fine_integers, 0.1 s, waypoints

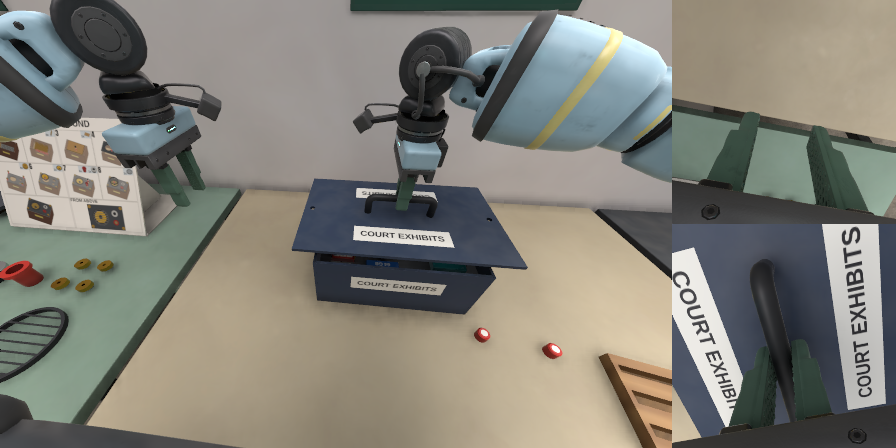R 548 -80 1051, 0 0 -100, 100 0 0, 13. L 497 293 1081, 0 0 -100, -100 1 0, 38. Base. Head 6 43. Camera 201 8 1304, 73 7 -68, 10 -100 0
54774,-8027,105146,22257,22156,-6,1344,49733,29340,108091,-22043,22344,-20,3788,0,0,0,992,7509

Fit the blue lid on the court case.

54794,-8165,105343,22271,22141,3,690,49695,29383,108154,-22160,22263,8,3788,-21,17,0,976,7508
